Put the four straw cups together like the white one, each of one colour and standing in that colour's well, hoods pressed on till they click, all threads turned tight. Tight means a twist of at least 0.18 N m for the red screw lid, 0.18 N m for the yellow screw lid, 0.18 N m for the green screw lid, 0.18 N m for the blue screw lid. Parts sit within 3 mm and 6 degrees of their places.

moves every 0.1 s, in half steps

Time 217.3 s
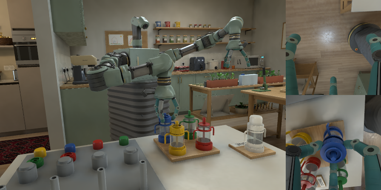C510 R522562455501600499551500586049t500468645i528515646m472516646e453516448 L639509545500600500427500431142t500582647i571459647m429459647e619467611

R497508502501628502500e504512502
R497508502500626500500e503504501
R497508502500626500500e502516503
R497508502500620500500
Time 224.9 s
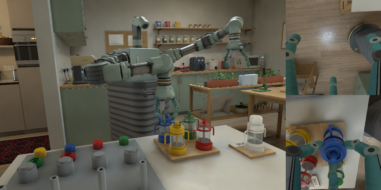C510 R522562455501600499542501591049t500468646i528516645m471515646e452510447 L639509545500600500427500431142t500582647i571459647m429459647e619467611

R498508504503634501500
R498508504503632501500
R495508503500632500500
R495506503500632500500i475486489m526487488
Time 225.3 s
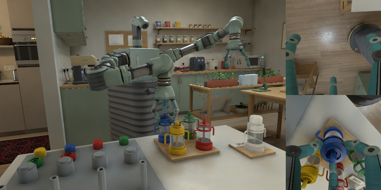C510 R522562455501600500594500533049t500468646i528517645m471515646e453515448 L639509545500600500427500431142t500582647i571459647m429459647e619467611

R498506504501626502500
R498506504501588502500
R498506504501546502500
hold
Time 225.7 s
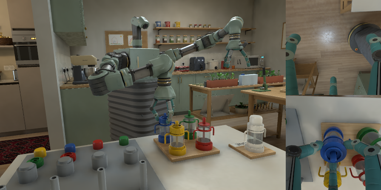C510 R522563455500600499597500476049t500468645i528516645m471515646e454519449 L639509545500600500427500431142t500582647i571459647m429459647e619467611

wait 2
R497504502t500510497i487493495m514493495
R497500502t500501500i499500500m501500500
R498496501t500498500i501501500m499501500
R498494501t500497500i502501500m498501500
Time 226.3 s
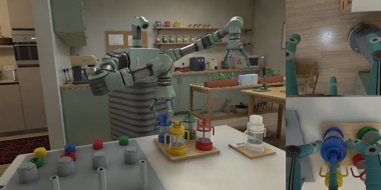C510 R522562455500600500597500475053t500466646i530518646m469517646e454519449 L639509545500600500427500431142t500582647i571459647m429459647e619467611

Rt500496500i503501500m498501500
R498496501500492500500m498501500
R498496501500454500500t500498500i502501500m497502500
R498496501500410500500t500498500i502501500
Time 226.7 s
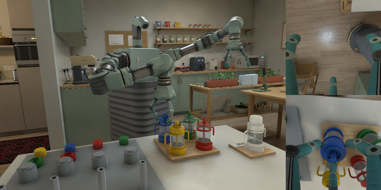C510 R522562455500600500599500489059t500463646i533519646m467518646e454519449 L639509545500600500427500431142t500582647i571459647m429459647e619467611

R498496501500378500500i502501501
R498498501500368500500t500498501
R498498501500366500500
R498498501500366500500m500501500
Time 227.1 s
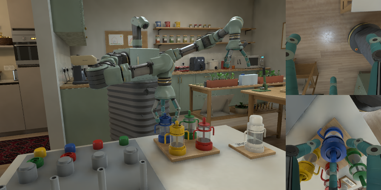C510 R522562455500600499577501563063t500460647i535520647m466519646e453512448 L639509545500600500427500431142t500582647i571459647m429459647e619467611

R498496501500366500500
R498498501500366500500e505476497
R498498501500364500500
R498498501500364500500
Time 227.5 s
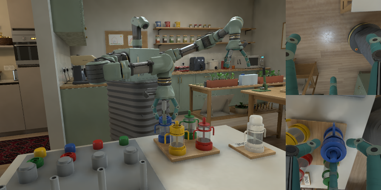C510 R522562455500600500506500600063t500460647i535520647m466520646e453507447 L639509545500600500427500431142t500582647i571459647m429459647e619467611

R498496501500366500500
R499496503500366500500
R499498503500366500500
R498498501500366500500
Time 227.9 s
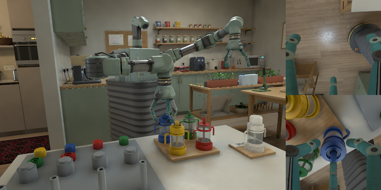C510 R523562455500600500431500572063t500460647i535520647m466520646e452502446 L639509545500600500427500431142t500582647i571459647m429459647e619467611

R498498501501366502500
R498496501500366500500
R498498501500364500500
R498498501500364500500
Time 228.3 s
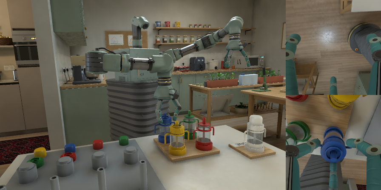C510 R522562455500600500400500499063t500460647i535520647m466520646e453497446 L639509545500600500427500431142t500582647i571459647m429459647e619467611

R497498502500366500500
R498496501500366500500
R498498501500366500500
R498498501500364500500
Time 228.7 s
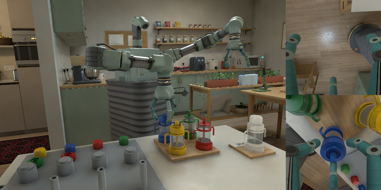C510 R522562455500600500433500426063t500460647i535520647m466520646e453493446 L639509545500600500427500431142t500582647i571459647m429459647e619467611

R498498501500366500500
R499498503500366500500
R498496501500366500500
R498498501500372500500
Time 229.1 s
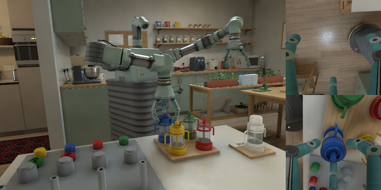C510 R523562455500600500508500400063t500460647i535520647m466520646e454489447 L639509545500600500427500431142t500582647i571459647m429459647e619467611

R498496501500410500500
hold
R498496501500488500500
hold
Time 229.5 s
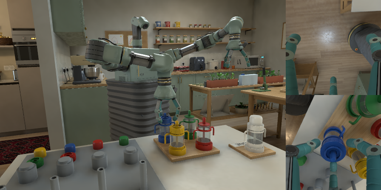C510 R523562455500600500537500407063t500460647i535520647m466520646e454487447 L639509545500600500427500431142t500582647i571459647m429459647e619467611

hold
Rt500505500i496498500m503498501
Rt500512500i490494500m510494501
Rt500509498i488493497m511493498
Rt500521492i473485488m526485488
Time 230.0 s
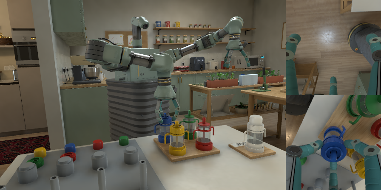C510 R523562455500600500537500407052t500467647i530517647m471517647e454487447 L639509545500600500427500431142t500582647i571459647m429459647e619467611

Rt500533483i460477473m539477473
Rt500536481i458476470m542476470
R498500504m541477471
R498506504t500534482i459475470
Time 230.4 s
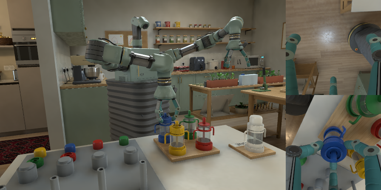C510 R523562455500600500537500407048t500469645i528517646m472516646e454487447 L639509545500600500427500431142t500582647i571459647m429459647e619467611

R496514505500508500500
R497512502500544500500
R497512502500586500500
R497512502501618502500
